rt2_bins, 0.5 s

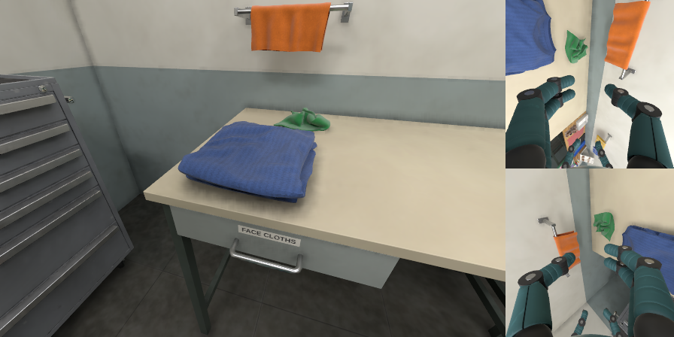R 690 -71 1238, 75 16 -65, -66 0 -76, 42, tips 0 -30 145, 12 29 147, -12 29 147. L 684 137 1234, 74 -15 -65, 66 1 75, 44, tips 0 31 146, 12 -30 146, -12 -30 146. Base. Head 17 32. Camera 193 26 1065, 81 25 -52, 29 -96 0

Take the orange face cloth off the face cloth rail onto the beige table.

0 128 128 128 128 128 128 169 128 128 128 128 128 128 128 128 128 128 128 128 128 128 128 166 128 128 128 128 128 128 128 128 128 234 184 129 128 128
